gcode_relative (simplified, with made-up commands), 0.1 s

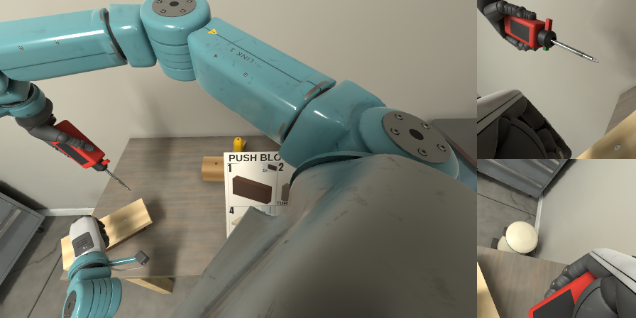R 563 -94 299, -36 -14 -92, 93 -2 -36, 28, tips -11 24 119, 23 61 124, 7 72 126. L 508 -12 125, 60 -18 -78, -75 20 -63, 0, tips 21 -44 80, 18 -42 122, 6 -44 75. Base. Head -55 49. Camera 90 -63 626, 37 -54 -76, -82 -57 0

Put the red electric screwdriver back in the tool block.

T1 G91 G1 X-5.2 Y-22.8 Z-7.0 A-0.9 B-0.8 C-5.3 S13.2
T2 G91 G1 X0.2 Y0.3 Z0.1 A0.6 B5.3 C-0.8 S0.0
T2 M100 (index) 0.4 -0.9 0.2
